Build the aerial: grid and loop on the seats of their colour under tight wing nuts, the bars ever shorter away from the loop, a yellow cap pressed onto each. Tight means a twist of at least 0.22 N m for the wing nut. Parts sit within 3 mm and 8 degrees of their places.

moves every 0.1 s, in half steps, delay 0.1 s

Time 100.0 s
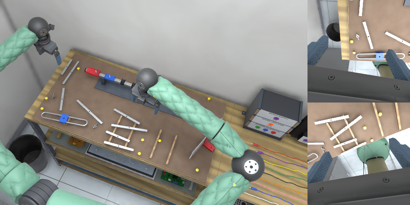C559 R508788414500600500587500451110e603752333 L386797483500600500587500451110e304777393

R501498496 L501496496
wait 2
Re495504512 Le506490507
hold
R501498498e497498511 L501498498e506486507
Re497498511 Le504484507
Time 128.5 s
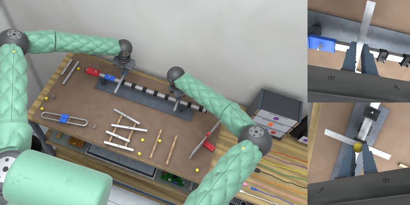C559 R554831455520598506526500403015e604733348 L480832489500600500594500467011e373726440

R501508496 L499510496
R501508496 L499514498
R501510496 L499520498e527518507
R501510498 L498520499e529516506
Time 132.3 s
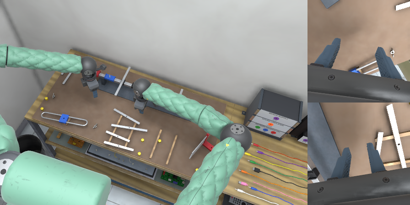C559 R502842437504600501460503408032e590749357 L435830455500600501540500408068e323724416

R443552477500520506500 L429524442501538502500e448514457
R464540484499514504500 L429524444500538500500
R481528491499508502500 L429528442498538501500e447524447
R494516495 L428534440498538501500e449526446
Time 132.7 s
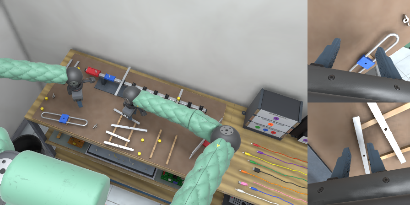C559 R491852433500600500448500415032e585757359 L419836443500600501513501401068e309728404

L426540441500538500500
L432546447500536500500
L445550456501530502500
R501498498 L464546469501520502500
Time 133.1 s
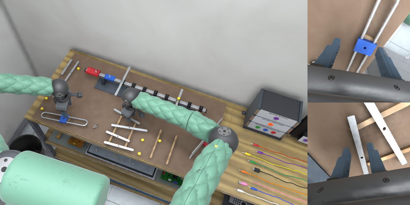C559 R491854433500600500447500415032e585758359 L405846432500600500486500401068e299731392

L480534483500510500500
L494518493
L499506496
hold
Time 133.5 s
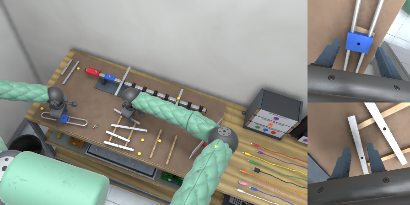C559 R491854433500600500447500415032e585758359 L401853429500600500479500402068e299732392

hold
hold
hold
R501504498 L502502499
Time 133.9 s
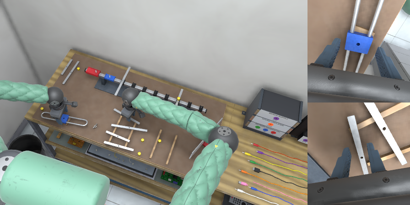C559 R491854433500600500447500415032e585758359 L400853429500600500479500402068e299732391

R501510498 L502510499500502500500
R501516498 L501516498
R499516498 L501516496
R499512496 L501512496
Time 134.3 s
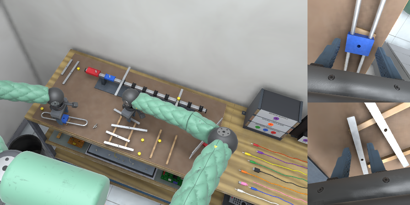C559 R491857433500600500447500415032e584760359 L401856429500600500478500402068e300733393

R501506496 L501506498
R501502498 L499502498
hold
hold
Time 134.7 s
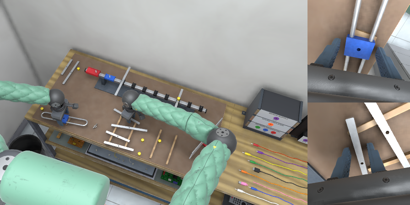C559 R491859433500600500447500415032e584761358 L401858429500600500478500402068e301733394

R499496498502500501468 L501496498500500500460
L501496498500500500460
R501498496500500500500 L501496498500500500460
L501496498500500500460
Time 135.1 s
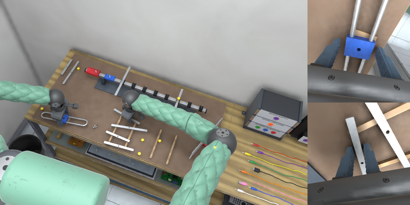C559 R491859433500600501447500415011e584761358 L401858429500600500478500402052e301733394

R501498498 L499498498500500500490
L499498496501500502490
L501498496501500502490
L501496498500500500500
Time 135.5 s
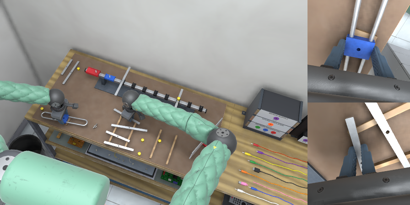C559 R491859433500600500447500415011e584761358 L401858429499600500479500402049e301733394

hold
hold
hold
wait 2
R501488498 L501486496
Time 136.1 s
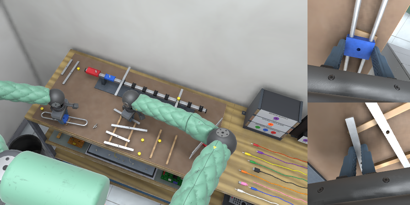C559 R491859433500600500447500415011e584761358 L401858429500600500479500402049e301733394

R501474496 L501472498
R501450496 L507448504500496500500
R501430496 L516430512500490500500
R504410501500504500500 L531422528500478500500
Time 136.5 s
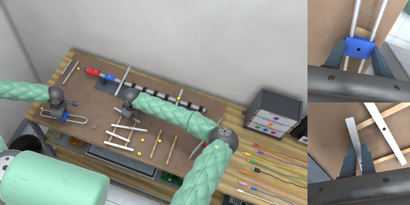C559 R491850433500600500447500415011e586756358 L402848431500600500482500402049e299732391

R506402505500508500500 L545426545498468501500
R513414509500516500500 L554438555497464503500
R519432513500524500500 L556452556499464502500
R524450518502532499500 L556460556498462501500
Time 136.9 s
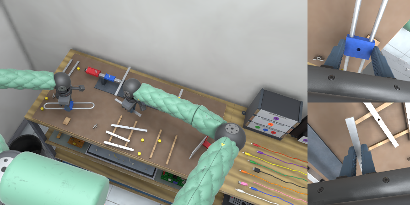C559 R493833435500600500438500422011e590747358 L412836442499600498507498400049e305730399

R525460522502536499500 L556464554498462501500
R525472522502536499500 L554468555499462502500
R527482521502536499500 L554472555501462502500e564490560
R527490521504536501500 L553476553501462502500e567494557
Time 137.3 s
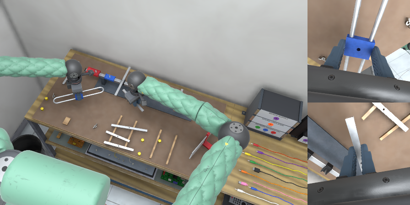C559 R499827441501600502420502441011e592744357 L424830454499600496535497406049e316729410

R528492523504536501500 L556476556499462502500e569498557
R527494521502536501500 L556482554499462502500e570500554
R527498521502536499500 L554484555501462502500e572500552
R527500521502536499500 L554484555499464502500e571498550
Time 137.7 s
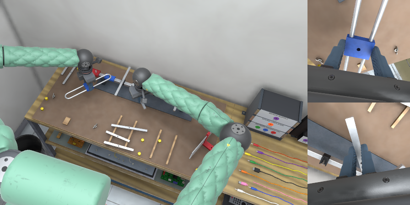C559 R505826446501600503406502465011e592744356 L436826467498600495560497420049e328727420

R525502522502536501500 L554486555499464502500e575500549
R528500523504536501500 L554486555501462504500
R530498523504538501500 L556488554501460504500
R527502521502538501500e487510506 L556492554499462502500
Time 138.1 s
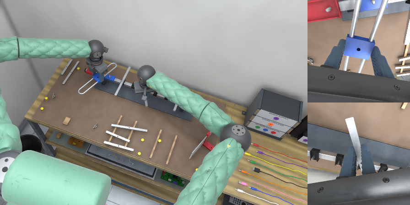C559 R511827452501600505400502491011e593747356 L448824480497600493580498441049e342727428

R527504521502536501500 L553494553499464502500
R525504522502534501500 L545496547501468504500
R527508521502534501500 L539500539501472504500
R522504518502532501500 L529502527501480502500
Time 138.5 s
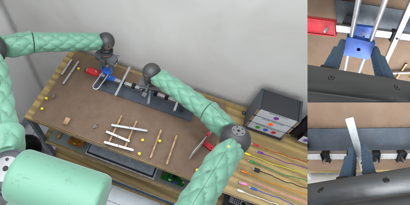C559 R516829457502600506402501518011e593748356 L458824490497600491592500462049e355728434

R519502513502526499500 L517504514500490500500
R513500509502518499500 L506500505500496500500
R509500503502512499500
L501496496
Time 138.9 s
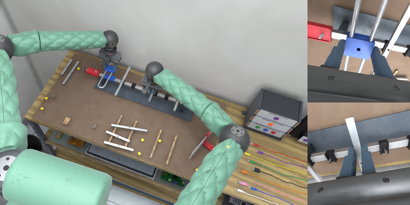C559 R519830460502600506405500533011e592749356 L460825493497600491594500467049e357729436

hold
hold
hold
R505498496 L498498492
R508500493 L496500487
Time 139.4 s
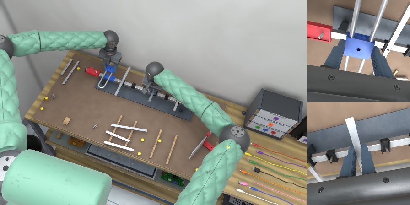C559 R520830460503600507406500533011e593749355 L460826493497600491594500466049e357729436

R510502493 L494504481e512504505
R510504493 L496508480
R507506496501500502500 L497510484500498500500
R503506497 L497510490
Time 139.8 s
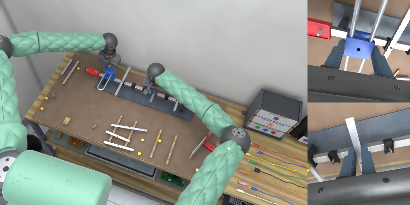C559 R522832459502600507406500533011e594750354 L459828489497600491594500467049e356729435

R499512498 L498512492
R499514498 L499512496
R497520497 L501512498
R499522496 L501512498
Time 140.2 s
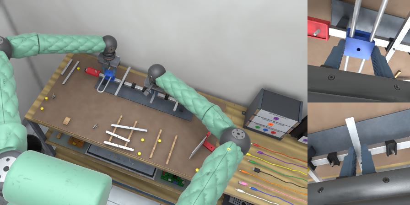C559 R522835459502600507406500533011e593752354 L458831489497600491594500467049e356730435

R501512498 L501516498
R505500496 L501518498
L501516498
R503496497 L503512495
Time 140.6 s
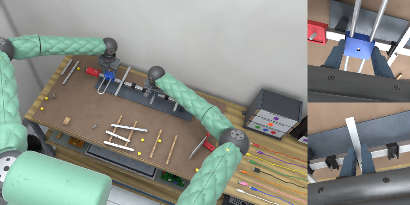C559 R522837459502600507406499533011e593753354 L459835489497600491595500467049e357732435

R501498496
R499500498 L499498496
R499502498 L496494499
L496494499
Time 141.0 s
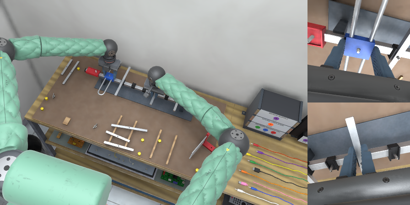C559 R522838459502600507406499533011e593754354 L458837489497600491594500467049e357733435

hold
L501496496
hold
hold
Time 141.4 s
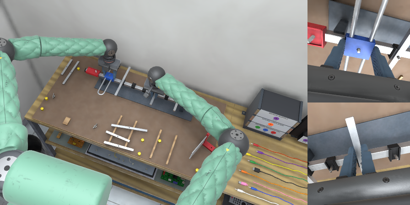C559 R522838459502600507406500533011e593754354 L458837489497600491594500467049e357733435

L501496498
hold
R499496498500500500513 L501496498500500500513
hold
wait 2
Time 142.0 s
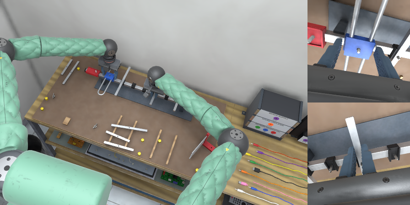C559 R522838459502600506406500533024e593754355 L459837489497600491594500467062e357733435

hold
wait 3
R501496496
R501486496 L501486496
R500474492500496500500e488492510 L499476496
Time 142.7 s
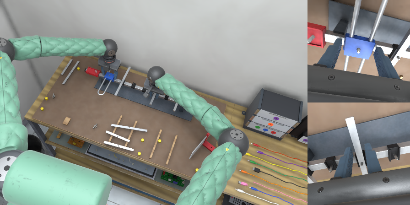C559 R522837459502600506406500533024e593753354 L459836489497600491594500467062e357733435

R492460481500490500500e497478505 L490460495
R485452469499482498508e499480504 L476454488502498501500
R477460459499474498500e502488501 L448460480502492501500
R473470450498466499500 L426472474502488499460
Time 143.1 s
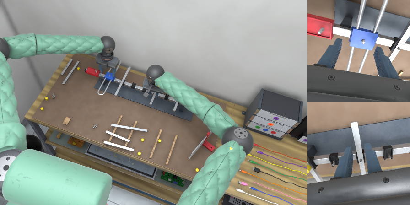C559 R519829454502600506402501521032e596747353 L453828487497600492595501470062e350728432

R470486442498462499500 L408490471504488499500
R470494442498462499500 L401502469504488501500e433500464
R470502442498462499500 L401512469502486501500
R473508443498462499500 L405516470502486499500
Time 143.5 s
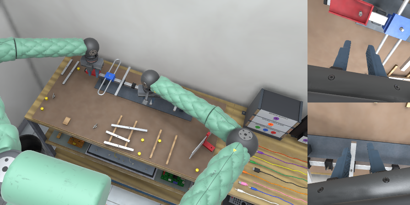C559 R512828442502600505400502493032e599746351 L433829481498600494598501479022e332728422

R472512441498462499500 L405522470504488499500
R472512441498462499500 L405524470504488501500
R470514442498462499500 L405528468502486501500
R470516442498462499500 L405530470502486499500
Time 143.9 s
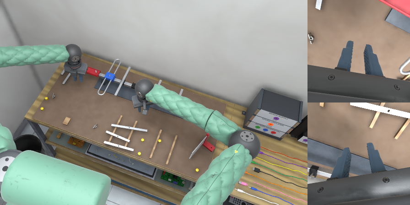C559 R506831430502600504406503465032e601746349 L412835475498600496599501488022e316730410

R470520440498460501500 L405534468504488499500e453506455
R470520442498462501500 L410536470504488499500e461504459
R470522442498462499500 L412540472504488499500e466508462
R470524442498462499500 L414546471502488501500e468508463
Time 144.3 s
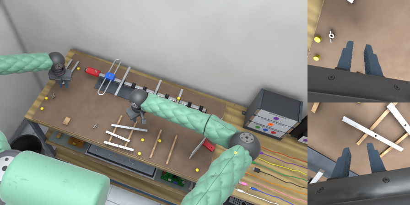C559 R499836418501600503420503440032e601748349 L392843469500600499600500498022e304731398

R470526442498462501500 L428544475502490499500e481508477
R470526442496462501500 L444540481502492499500
R470528440496460501500 L465532487
R470530440498460501500 L485520492
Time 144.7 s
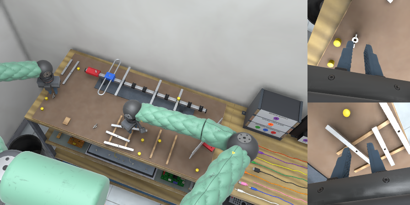C559 R492842406500600501441501419032e600750349 L380853465500600500600500503022e299732392

R473530443500462500500e483512511 L497508497
R473532443498464501500e479512514
R475530449498466501500
R476528455498472501500
